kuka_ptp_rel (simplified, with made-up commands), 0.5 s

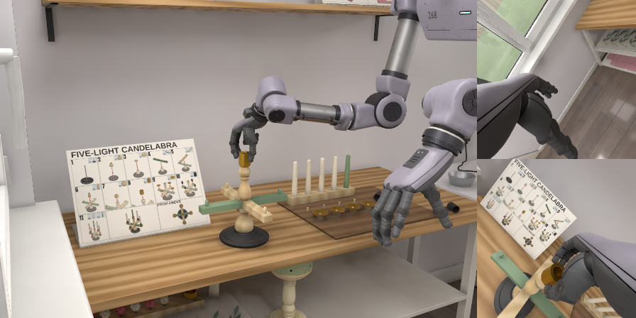R joints 8 -4 90 -36 -80 61, 482 -334 267, -1 0 -100, 48 -88 -1, 43, tips 15 18 124, 23 75 125, 5 76 125, -11 40 66, -27 38 60. L joints -22 10 132 0 -82 0, 317 326 304, -15 17 -97, -99 4 16, 96, tips 15 12 123, 26 -105 124, 5 -106 125, -16 -106 122, -40 -102 103. Torso joints 790. Base. Camera 735 995 618, -17 -95 -26, -98 17 0

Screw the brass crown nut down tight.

R: PTP_REL {A1 -6.45, A2 17.29, A3 11.85, A4 49.12, A5 10.75, A6 -58.01}
L: PTP_REL {A1 0.03, A2 0.07, A3 -0.01, A4 0.03, A5 0.00, A6 0.04}
